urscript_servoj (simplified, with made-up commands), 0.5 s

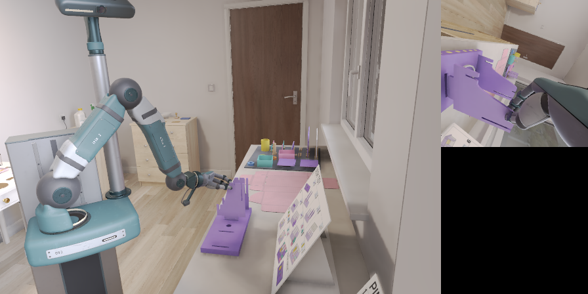R joints -99 37 126 -59 -71, -2 592 174, 45 81 -38, -84 53 12, 0, tips 16 39 124, 22 52 125, 5 53 125. Torso joints 649. Base. Camera 1007 53 669, -86 43 -28, 46 88 -5
servoj([-1.7198, 0.6375, 2.2031, -1.0336, -1.2333])
rq_move(255)
set_thumb([0.016, 0.039, 0.124])
set_index([0.022, 0.052, 0.125])
set_middle([0.005, 0.053, 0.125])
set_torso([0.649])
set_base([0.000, 0.000, 0.0000])

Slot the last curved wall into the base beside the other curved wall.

servoj([-1.7164, 0.6392, 2.2044, -1.0349, -1.2341])
set_thumb([0.018, 0.055, 0.118])
set_index([0.020, 0.042, 0.121])
set_middle([0.005, 0.047, 0.122])
set_base([0.000, 0.000, 0.0001])
